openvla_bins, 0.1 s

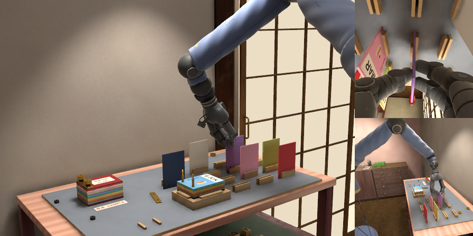R 197 90 1637, 43 79 45, -57 -15 81, 0, tips 0 -11 176, 15 9 178, -15 10 177. Base. Camera 552, -2 -98 -20

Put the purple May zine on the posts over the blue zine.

128 114 125 129 123 131 0 128 128 128 128 128 128 128 128 128 128 128 128
